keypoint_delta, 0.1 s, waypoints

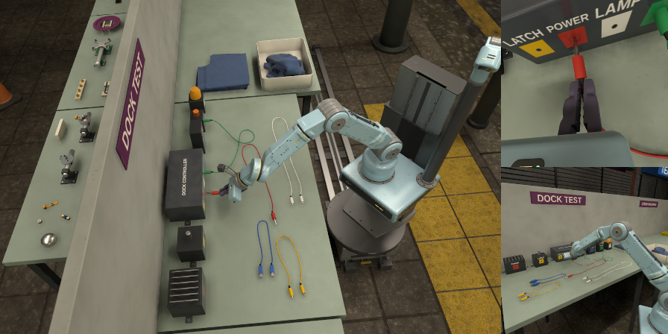R -168 1244 899, -76 65 -1, -1 0 100, 5. Base. Camera 1297, -4 77 63, 100 5 0

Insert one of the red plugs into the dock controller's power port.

R486501500498499506499499496 B500500500
